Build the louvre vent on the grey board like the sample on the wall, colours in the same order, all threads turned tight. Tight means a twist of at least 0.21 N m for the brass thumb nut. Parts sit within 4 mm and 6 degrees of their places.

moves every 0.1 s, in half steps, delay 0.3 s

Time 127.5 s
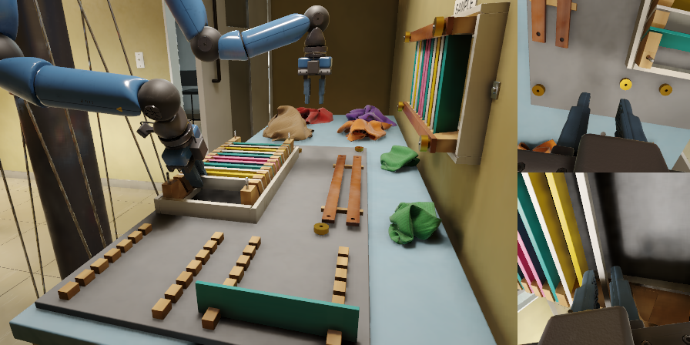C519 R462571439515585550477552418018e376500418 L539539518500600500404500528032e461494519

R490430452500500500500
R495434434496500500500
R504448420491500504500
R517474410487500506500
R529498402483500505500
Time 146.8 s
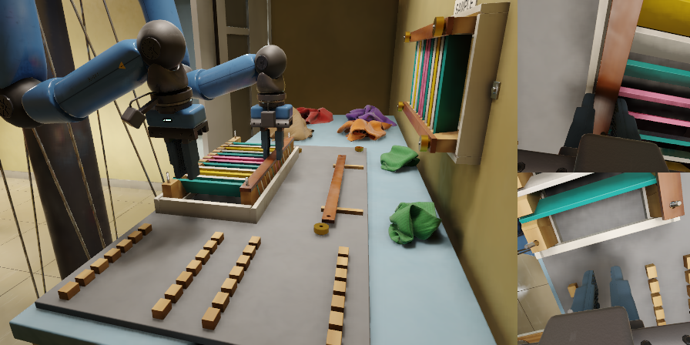C519 R463556405505599513593500464018e386521418 L505566462500600500404500528030e440519508

L500470500
L504456498501500502500
L514448496
L535470491
L555498487
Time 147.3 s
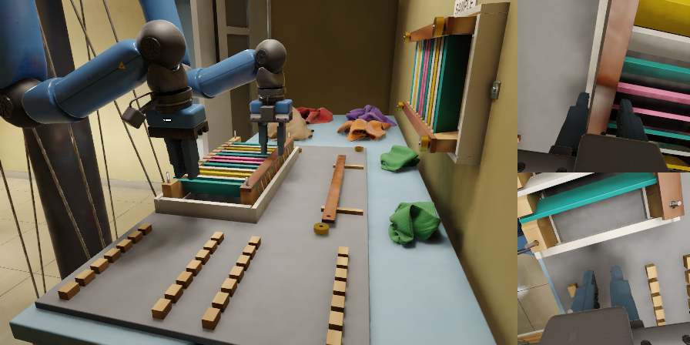C519 R463556405505599513593500464018e386521418 L505561462500600500404500528034e441519507

L573520483
L583530481
L587534479
L586534477
L583532479
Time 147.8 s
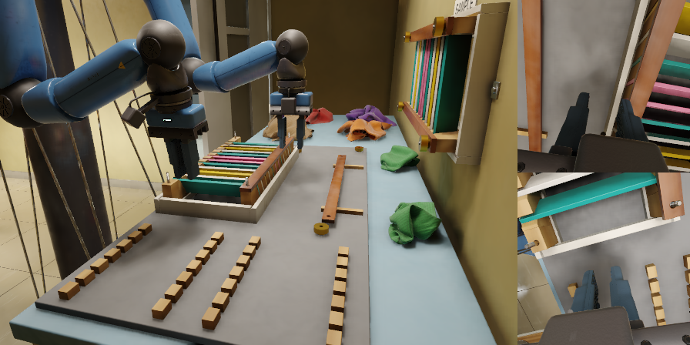C519 R463556405505599513593500464018e386521418 L519559458499600500404499528034e451515501

L575528482
L557522486
L535514491
L516506497
hold
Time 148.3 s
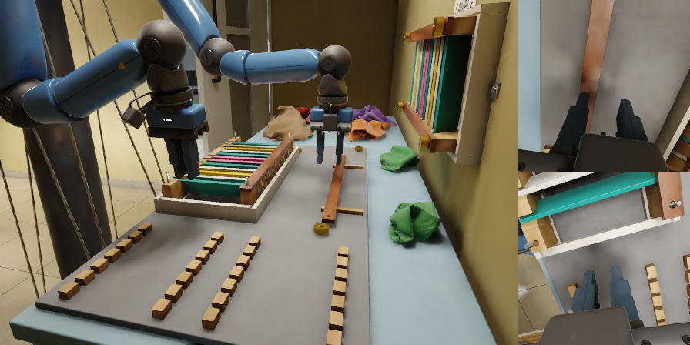C519 R463556405505599513593500464018e386521418 L539567453499600500404499528034e471503493

L500498500499500498500
hold
L499502498
L499512498
L499522498
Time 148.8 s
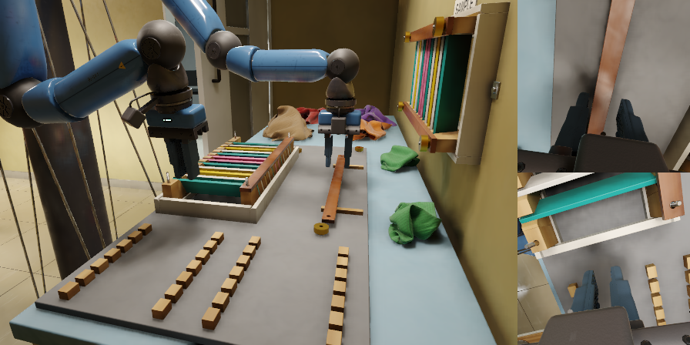C519 R463556405505599513593500464018e386521418 L544569452500600500404500528034e475499491

L498530501
L498536501
L500532500
L500524500
L500512500
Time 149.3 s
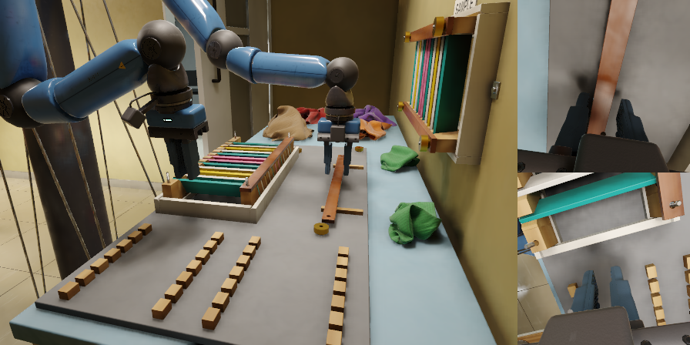C519 R463556405505599513593500464018e386521418 L544574452500600500404500528034e476499490

L500504500
hold
L500498500500500500466
L500498500
hold
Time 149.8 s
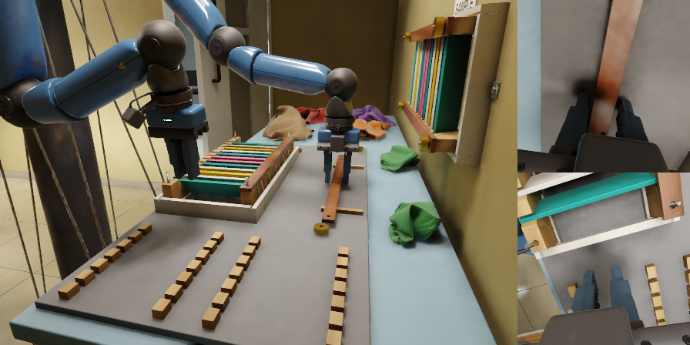C519 R463556405505599513593500464018e386521418 L544579452500600500404500528034e477497489

hold
hold
hold
L498498501
L500484500
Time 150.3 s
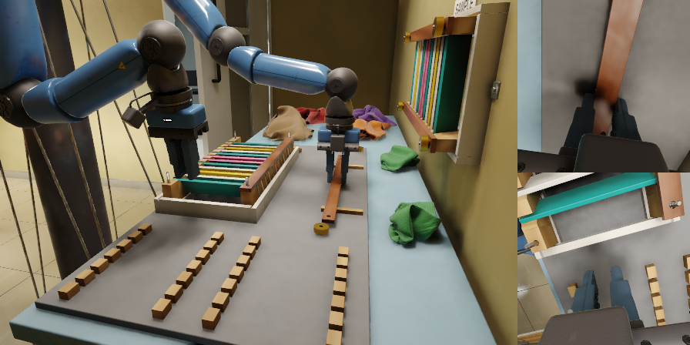C519 R463556405505599513593500464018e386521418 L544579452500600500404500528023e477497489

L500464500
L496434500
L486412504
L461418511
L434438518
L412466523
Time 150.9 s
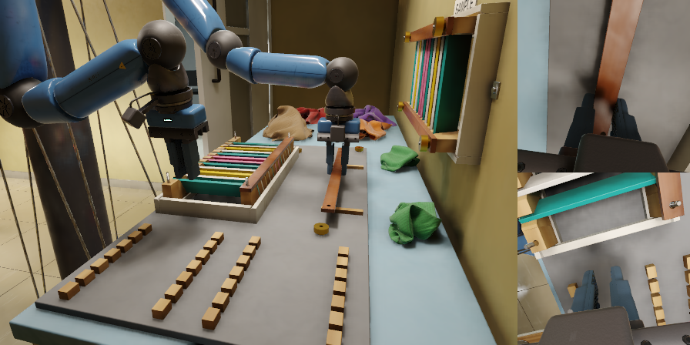C519 R463556405505599513593500464018e386521418 L544571452500600500404500528023e475500491

L400488526
L395500529
L393502530
L392502528
L395502529
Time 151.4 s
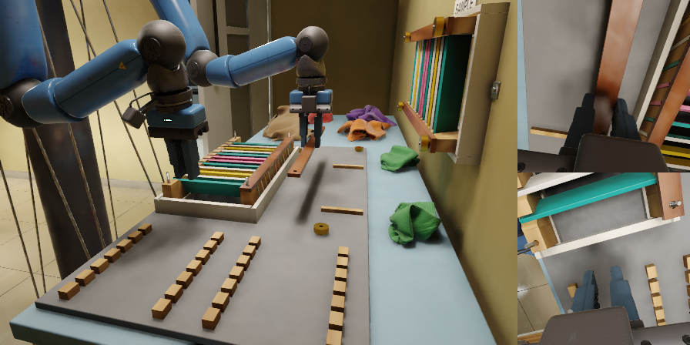C519 R463556405505599513593500464018e386521418 L525557457501600500404501528023e458512498

L395502529
L395502529
L395502529
L395502529
L396502528
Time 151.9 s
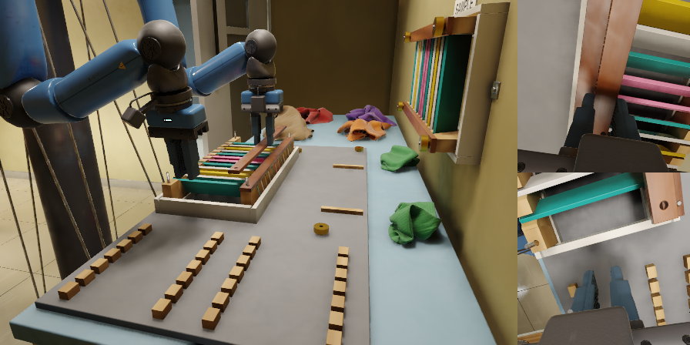C519 R463556405505599513593500464018e386521418 L497557465501600500404501528023e435520511

L404502525
L427500519
L453500512
L478502505
hold
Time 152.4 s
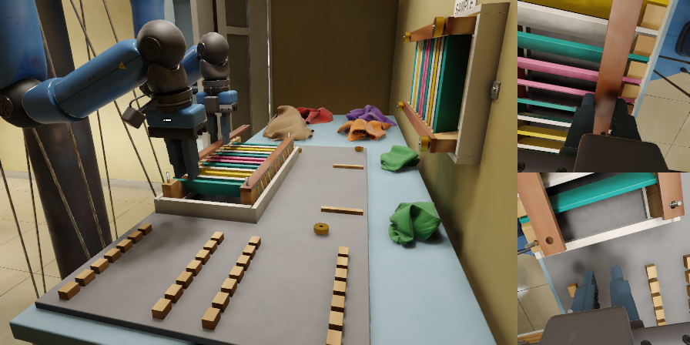C519 R463556405505599513593500464018e386521418 L469557472501600500404501528023e415520528

hold
hold
L500502500
L500506500
L501512502
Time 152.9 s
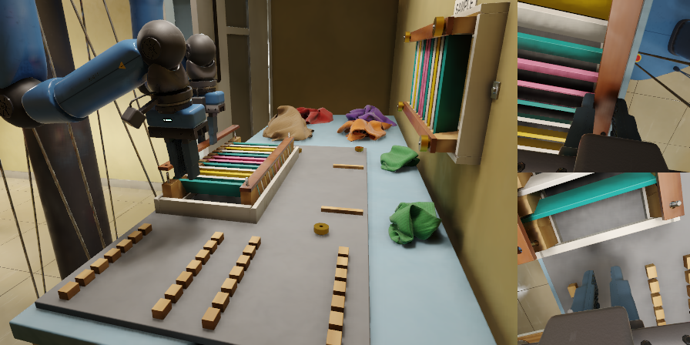C519 R463556405505599513593500464018e386521418 L462557474500600500404500528023e412519533

L501516502501500502500
L500518500503500507500
L501518497504500514500
L501516497
L500512500
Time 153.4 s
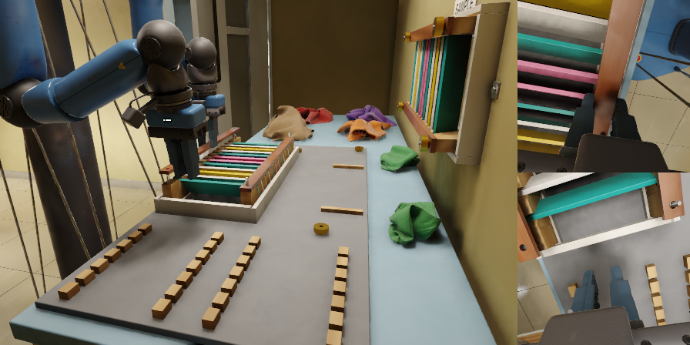C519 R463556405505599513593500464018e386521418 L462560474499600500404499528023e412519533

L502506504502500499500
L502502505
hold
L501502502
L500504500498500495500
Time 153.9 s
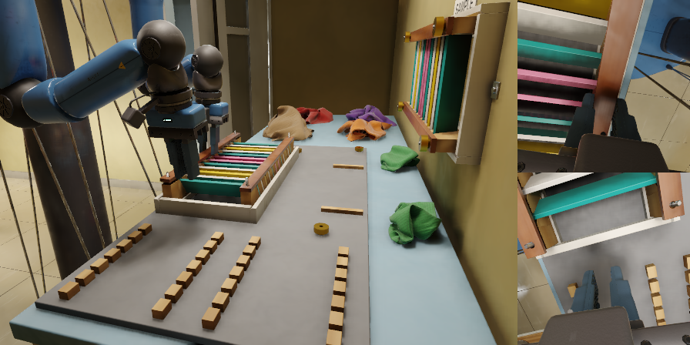C519 R463556405505599513593500464018e386521418 L462564474493600502404493528023e413520531

L499506498498500490500
L499506498498500490500
L499506498498500495500
hold
hold
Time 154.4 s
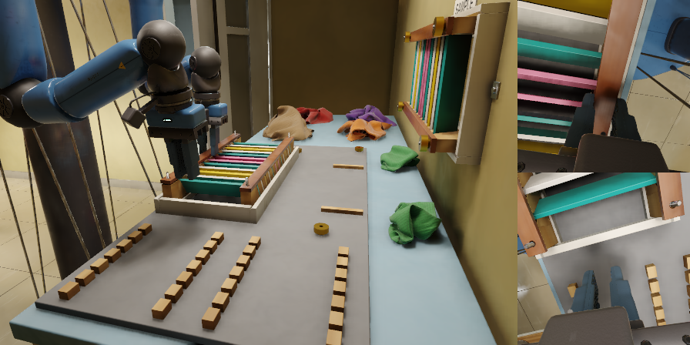C519 R463556405505599513593500464018e386521418 L462565474497600502404496528023e412519532

L498500501500500500511
hold
hold
hold
hold
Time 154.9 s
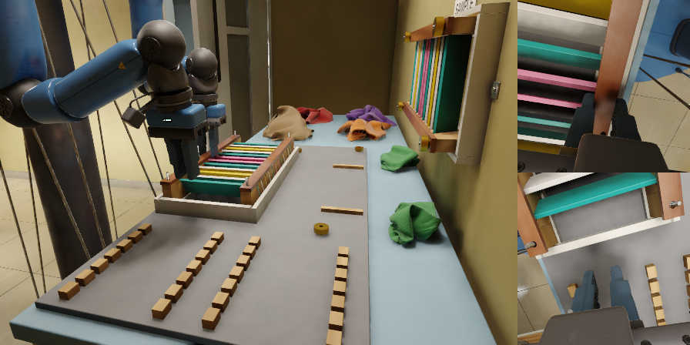C519 R463556405505599513593500464018e386521418 L462566474499600500404499528023e411519534

hold
L500498500
L501484502
L502468505501500497500
L512454519501496497500
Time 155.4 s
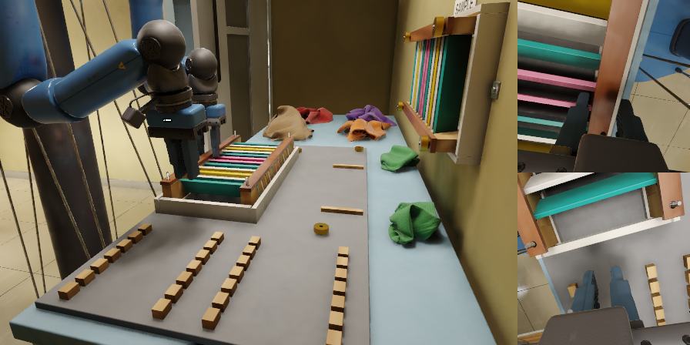C519 R463556405505599513593500464018e386521418 L462566474499600500404499528034e411519534

L524450535500490500503
L539474555500486500500
L552502573500482500500
L556516583500480500500
L556522583502480499500
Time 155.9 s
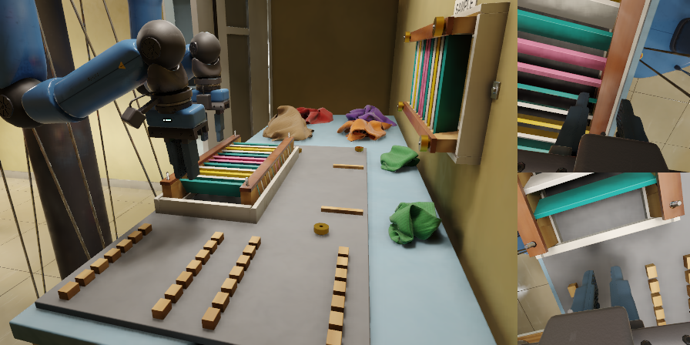C519 R463556405505599513593500464018e386521418 L466556480500600500403500523036e410519533

L558524582502480499500
L558524582502480499500
L558524582502480499500
L558526584502480499500
L558526584502480499500
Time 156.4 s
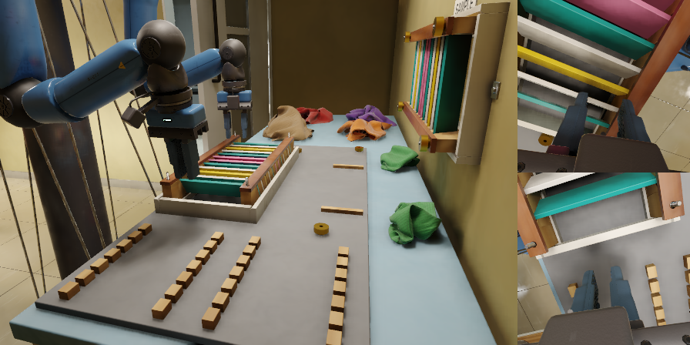C519 R463556405505599513593500464018e386521418 L481561502500600500400500504037e406519525

L558524582502480499500
L557522580502480499500
L554522574501482497500
L540516557501486497500
L526510534502490499500
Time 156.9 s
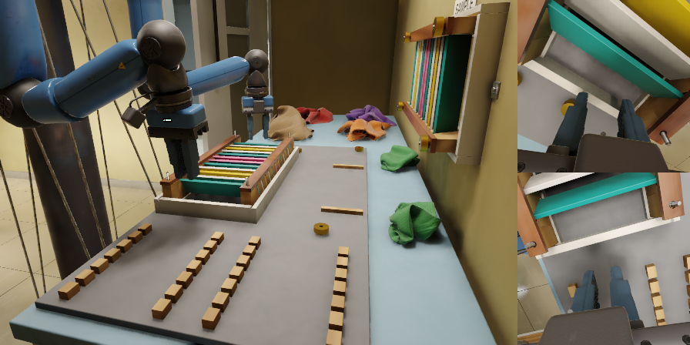C519 R463556405505599513593500464018e386521418 L497567525499600500401499485037e417521519

L514506516
hold
hold
hold
hold
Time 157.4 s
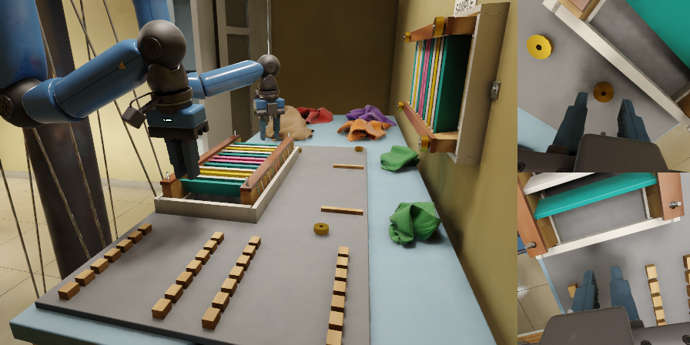C519 R463556405505599513593500464018e386521418 L505571536500600500403500476037e427521520

L500510500
L500522500
L498532501
L498538501
L500534500
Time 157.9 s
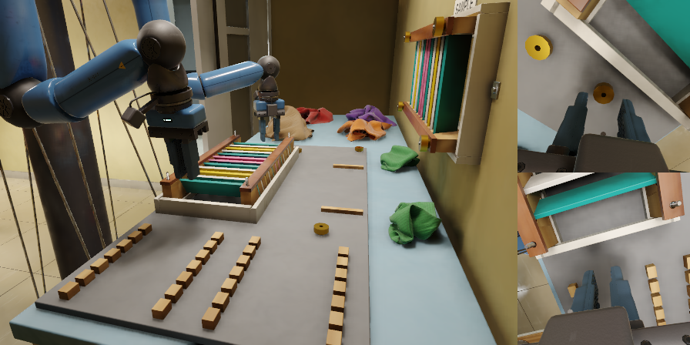C519 R463556405505599513593500464018e386521418 L505572536500600501403500476037e427521520

L500524500500500500463
L500512500
hold
hold
hold
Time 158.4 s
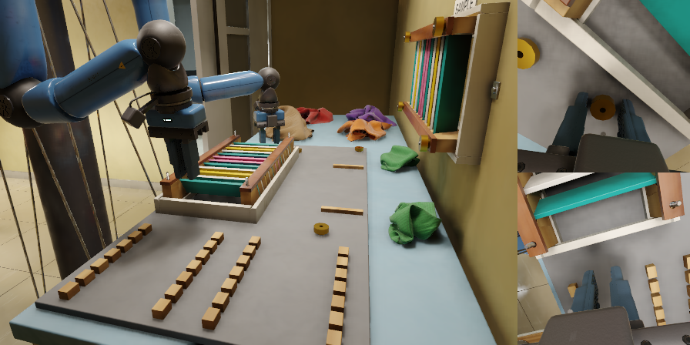C519 R463556405505599513593500464018e386521418 L505581536500600500403500476037e426521520

hold
R499500498 L500496500
R494500487498506501500 L500484500
R487500471497514503500 L499468498
R476502441493526505500 L499440492500494500500
R468504416490536507500 L497422477498484501500
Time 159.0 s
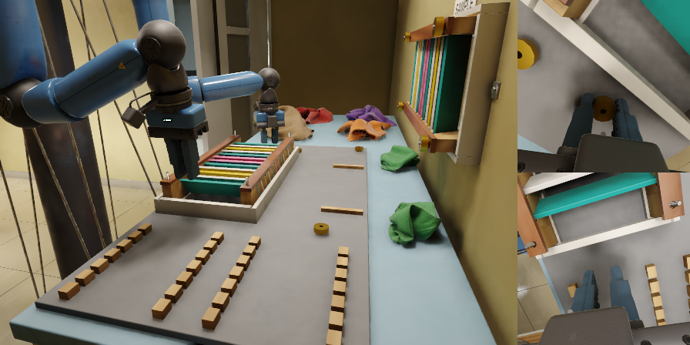C519 R463556405505599513593500464018e386521418 L505580536500600500403500476025e426521520

R463504405489542509500 L495430448498460501500
R464502409489542509500 L492450416500438500500
R473502433490530507500 L488472398500426500500
R484502459493518503500 L488488394498422501500
R492500477 L488496392498420501500
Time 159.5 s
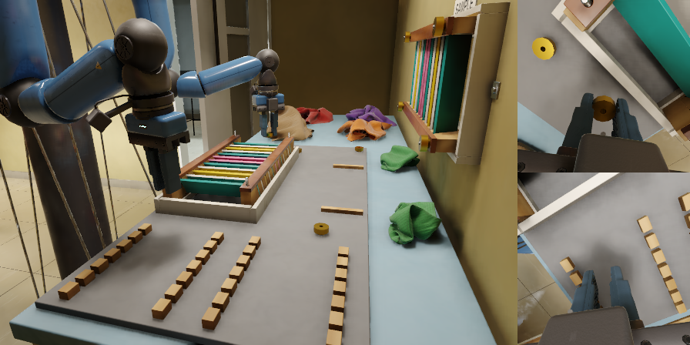C519 R456557388503600506580501440018e386521420 L504565530500600500408500461025e426521520

R497500493498504501500 L486496393498420501500
L486496393498418501500
L488496392498418501500
L489496389497418499500
L488496387497418499500
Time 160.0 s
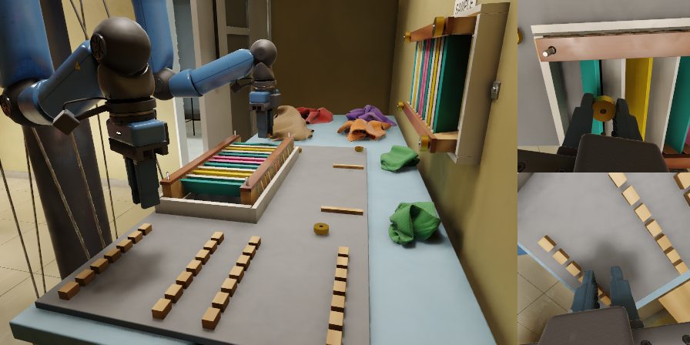C519 R452557377500600500569500428018e388521420 L501561501500600501458501409025e425521519

L487494386498416501500
L486494384498414501500
L487494381498412501500
L486494379498408501500
L487494377500408500500
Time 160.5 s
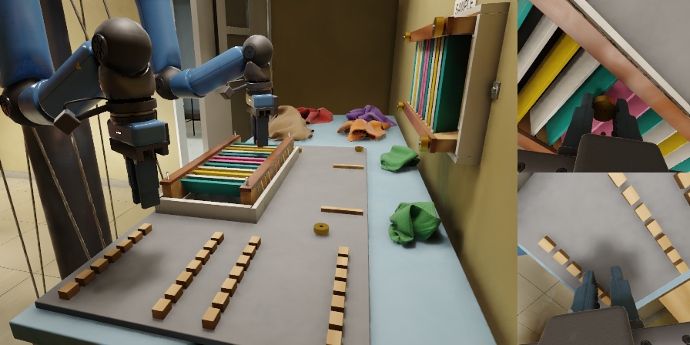C519 R452557377500600500569500428018e388521420 L497559471500600501534500406025e433520513

L487494375500408500500
L486494373497406499500
L487494381497412499500
L488494394497420499500
L491494419497440499500
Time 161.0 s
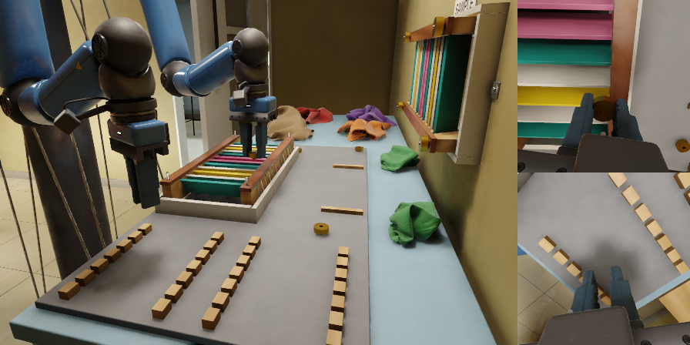C519 R452557377500600500569500428018e388521420 L493558438500600501594501465025e443516496

R500498500 L493496449500462500500
L498498475500480500500
hold
hold
hold
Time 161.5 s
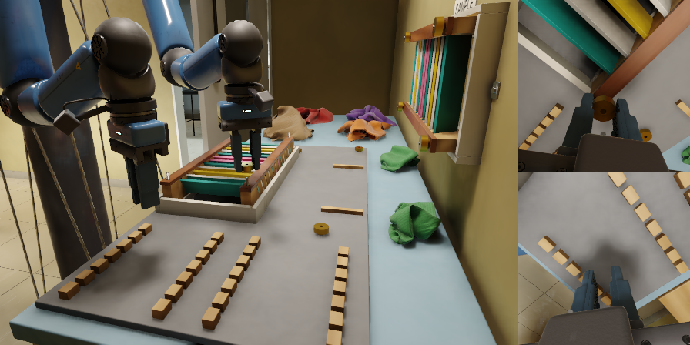C519 R452557377500600500569500428018e388521419 L490556413500600501596500528025e448508480

hold
L500506500
L497512499
L498510501
L500508500498500501500
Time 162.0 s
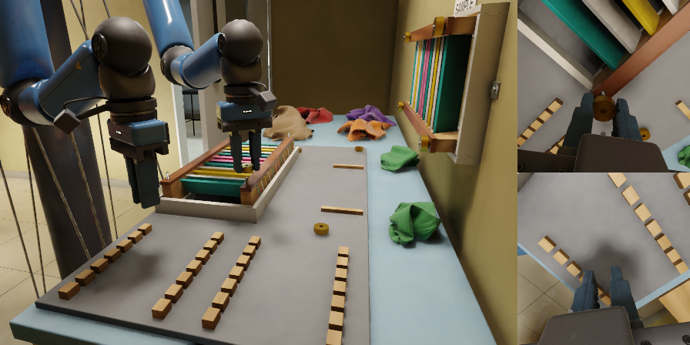C519 R452557377500600500569500428018e388521419 L491556412500600500595500531025e448508479

L500510500
L500510500
L500506500
L500502500
hold
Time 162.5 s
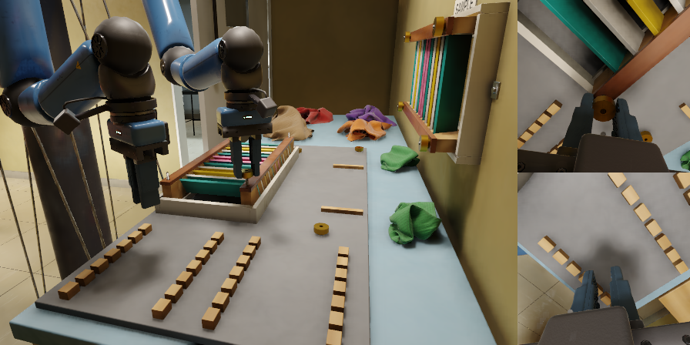C519 R452557377500600500569500428018e388521419 L490559412500600500595500531025e448508479

hold
L500504500
L500510500
L500512500502500499500
L498510501502508499500
L498504501500548500500
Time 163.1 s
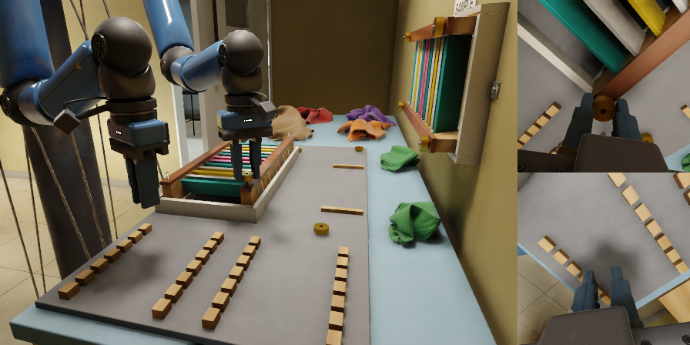C519 R452557377500600500569500428018e388521419 L490561412500600500595500531025e448508480

L500504500500592500500
L500504500500614500500
L500504500500618500500
L500504500501618502500
L500504500501618502500
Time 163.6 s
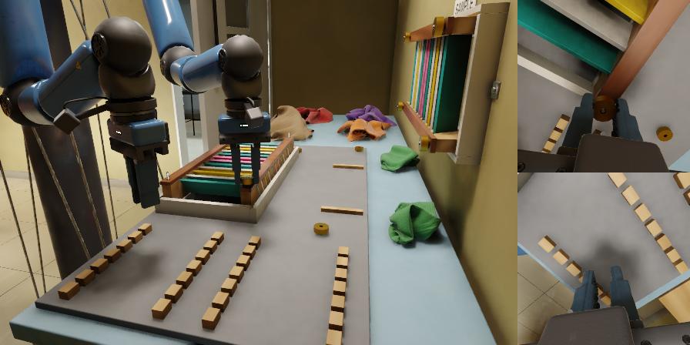C519 R452557377500600500569500428018e388521419 L490562412500600500600500495025e448508479

L500502500500618500500
L500502500500618500500
L500502500501618502500
L500502500501618502500
L500502500500618500500
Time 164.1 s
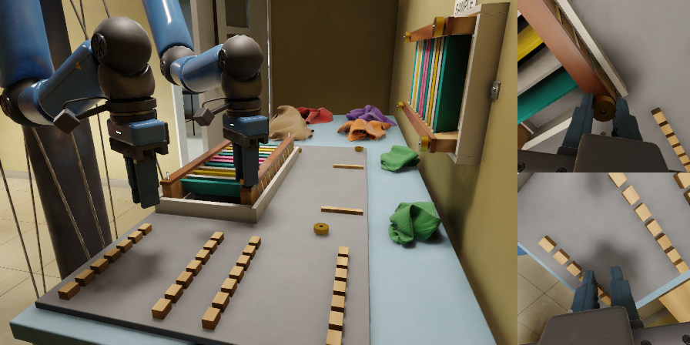C519 R452557377500600500569500428018e388521419 L490562412500600500540500408025e448508479

L500502500500618500500
L500502500501618502500
L500502500501618502500
L500502500500616500500
L500502500500616500500
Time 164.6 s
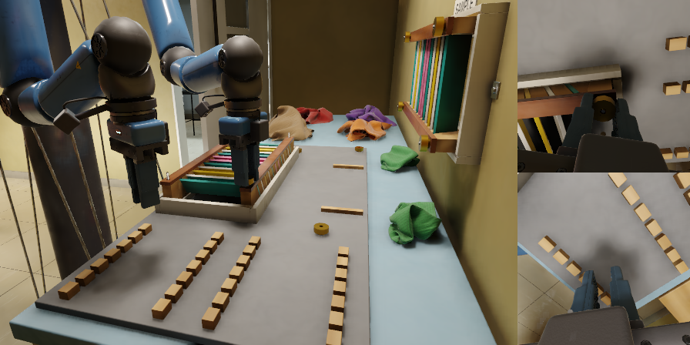C519 R452557377500600500569500428018e388521419 L490562412500600500435500424025e448508480

L500502500500618500500
L500502500500618500500
L500502500500618500500
L500502500500618500500
L500502500500618500500
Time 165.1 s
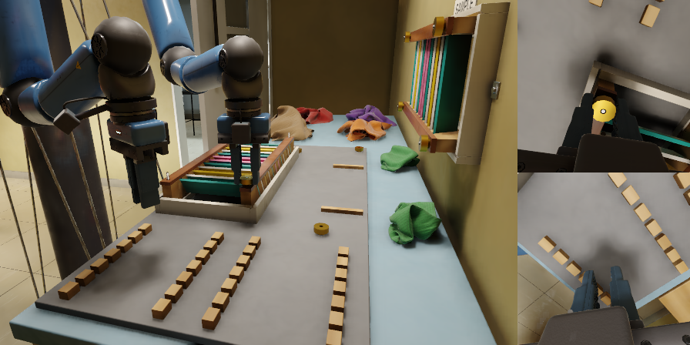C519 R452557377500600500569500428018e388521419 L490562412500600500403500524025e448508479

L500502500500616500500
L500502500500616500500
L500502500500618500500
L500502500500618500500
L500502500501610502511
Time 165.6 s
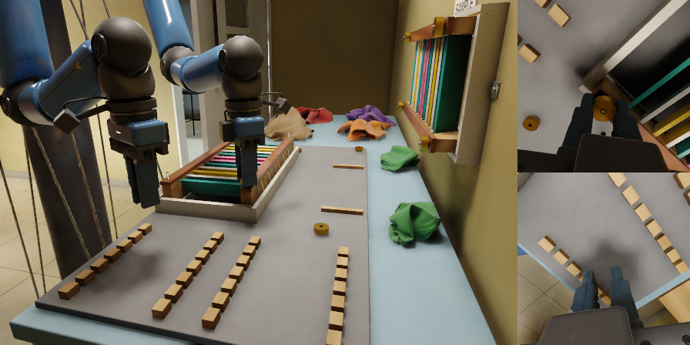C519 R452557377500600500569500428018e388521419 L490563412500600500478500598025e448508479

L500502500500568500500
L500502500500524500500
hold
hold
hold
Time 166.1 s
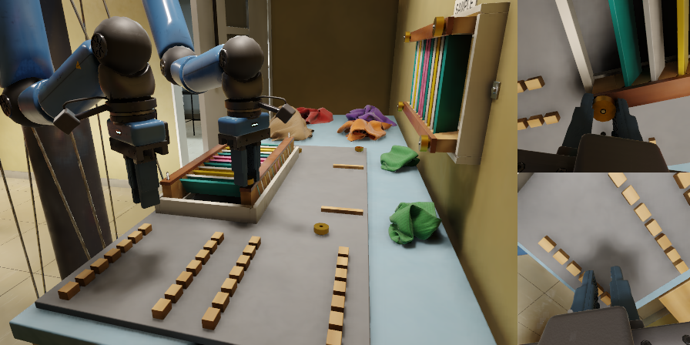C519 R452557377500600500569500428018e388521419 L490563412500600500567500574031e448508479

L498486501
L500470500
L501460502500498500500
L501456508500492500500
L508468527500470500500
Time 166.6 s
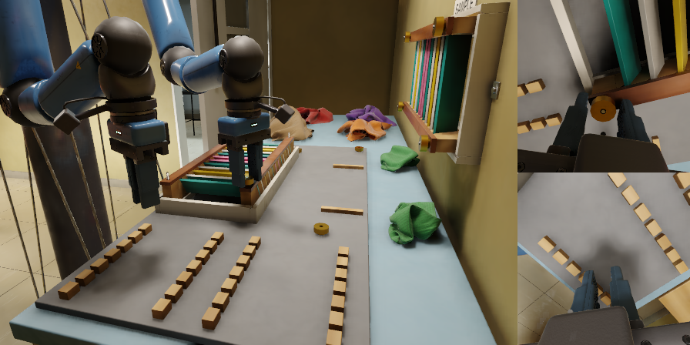C519 R452557377500600500569500428018e388521419 L490562412500600500568500573036e448508479

L515486548500446500500
L522498569500424500500
L528502584500406500500
L529504590502398499500
L529504590503398501500
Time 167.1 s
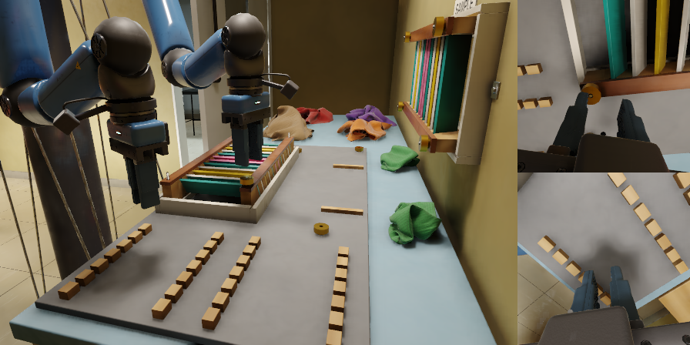C519 R452557377500600500569500428018e388521419 L492553417500600500550500586036e448510483

L529504590500398500500
L529504590500396500500
L529506590502396499500
L529506590502398499500
L529504590500398500500
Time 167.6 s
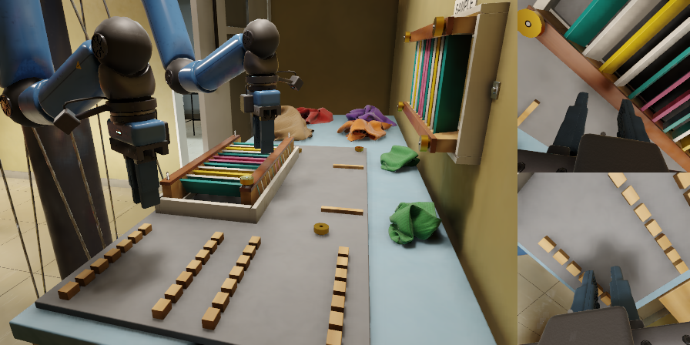C519 R452557377500600500569500428018e388521419 L500554442500600500459500591036e446515497

L529504590500398500500
L529504590502398499500
L529504590503396501500
L528504588500396500500
L528504588500398500500
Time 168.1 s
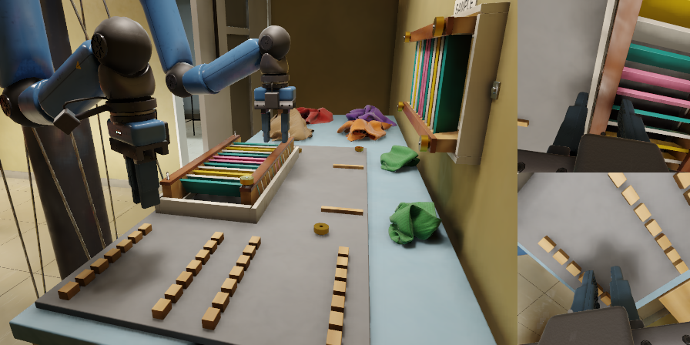C519 R452557377500600500569500428018e388521419 L508555467500600499401500516036e443518508

L529504590502398499500
L529504592502398499500
L529504590500398500500
L529504590500396500500
L529504590502396499500
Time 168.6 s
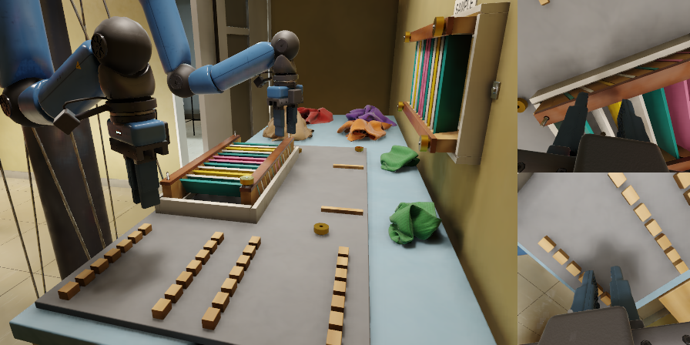C519 R452557377500600500569500428018e388521419 L516557492500600500433500426036e442519514

L528504588503398501500
L526506585501404502500
L525512576500414500500
L517534554502438499500
L510552533502462499500
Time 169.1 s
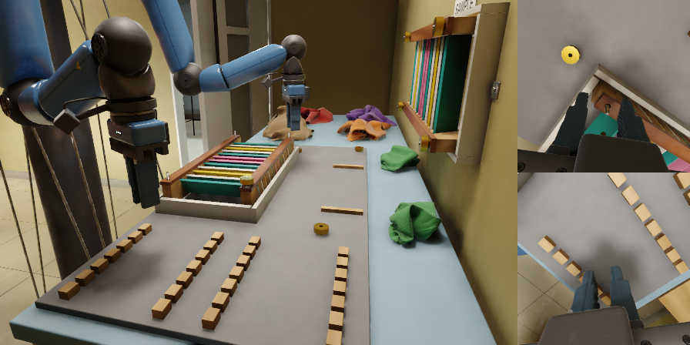C519 R452557377500600500569500428018e388521419 L524558517500600500525500403036e446518519

L504552514502482499500
L499538503
L499520498
hold
L500500500
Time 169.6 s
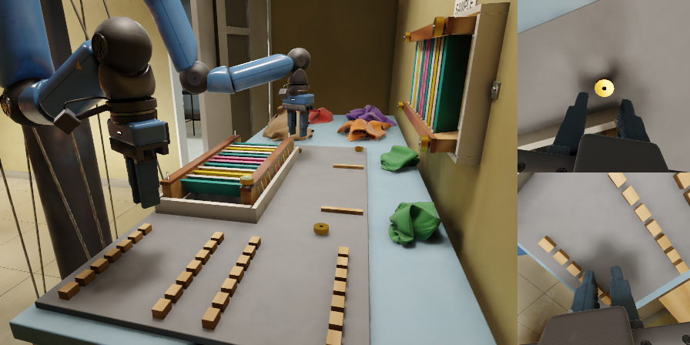C519 R452557377500600500569500428018e388521419 L528568530500600500570500428036e449517522

hold
L500500500
L500508500
L500520500
L500532500
L500538500
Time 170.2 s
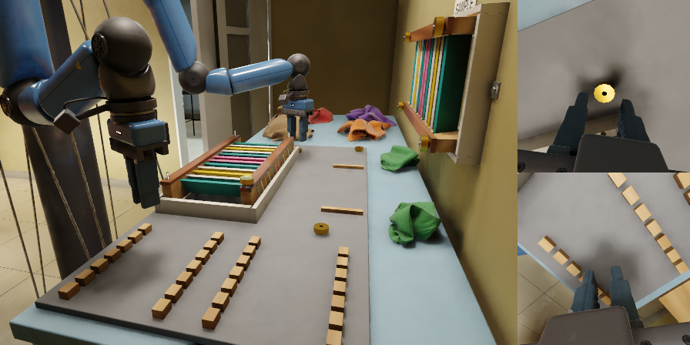C519 R452557377500600500569500428018e388521419 L528571530500600500569500428036e449517522

L500534500
L500526500499500498464
L500512500
hold
hold
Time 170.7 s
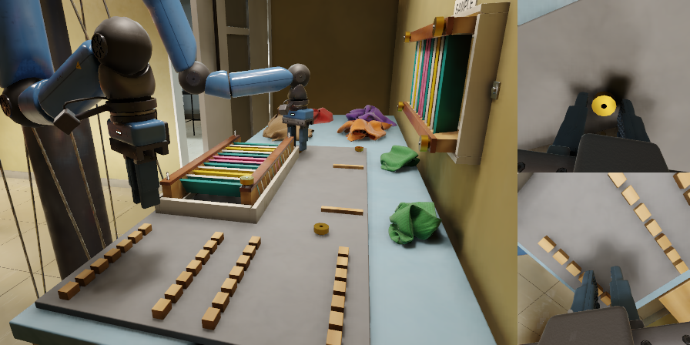C519 R452557377500600500569500428018e388521419 L528579530500600500569501428036e449517522

hold
L500500500
R501500502500498500518 L500498500
R508500508500488500500 L500484500
R515498515500476500500 L500464500
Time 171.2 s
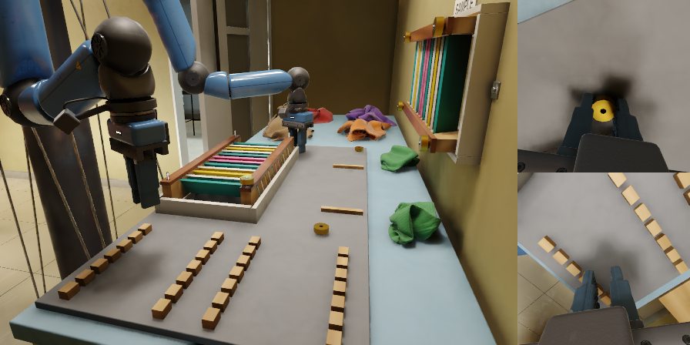C519 R452557377500600500569500428018e388521419 L528581530501600500569500428025e448518522

R529496527500454500500 L499436498500492500500
R544498540500432500500 L497414493501478502500
R554498548500414500500 L493422484499450503500
R558496553500406500500 L490442476498422501500
R562494556502404499500 L486462473500406500500
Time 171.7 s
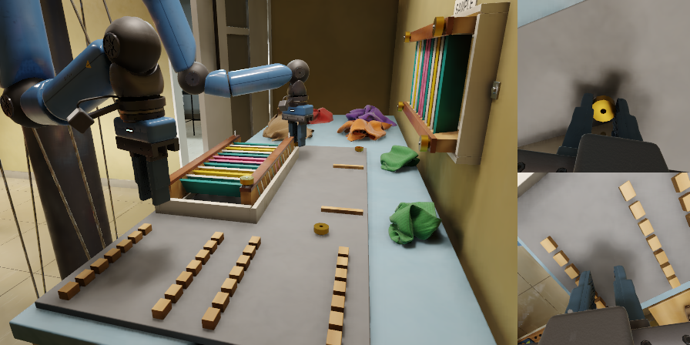C519 R456557380500600500582500443032e389521418 L528573530501600500571499430025e448518522

R562496556502404499500 L485478470500400500500
R562496556501404497500 L484488468498398501500
R560494557501404497500 L484492468498396501500
R560494557500404500500 L485494470500396500500
R558496553500408500500 L486496469500396500500
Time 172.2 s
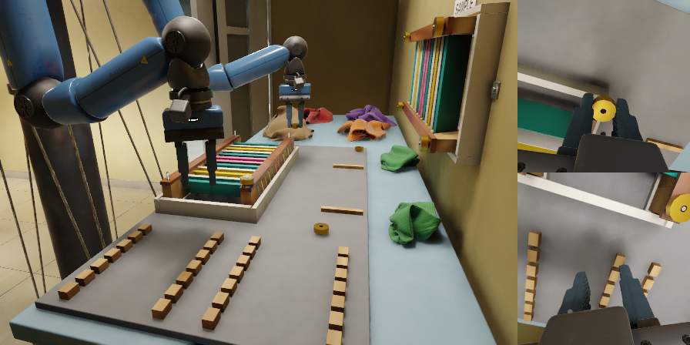C519 R472556395499600500596501527036e398521415 L525558523501600500600499494025e447518520

R550502544502422499500 L487496471500402500500
R536508532502442499500 L487498475500414500500
R519518518500468500500 L490498482500438500500
R505528507499488498500 L493496488498462501500
R500530500 L496498495498482501500
